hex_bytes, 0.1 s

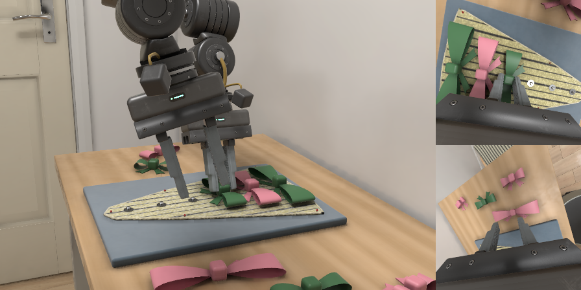R -17 221 574, 29 95 -12, -94 27 -19, 40. L 11 314 806, 13 94 -32, -93 0 -38, 21. Camera 1114, 0 29 96, 100 -1 0

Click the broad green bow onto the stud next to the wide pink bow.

800800800800800800A36800800800800800800A37
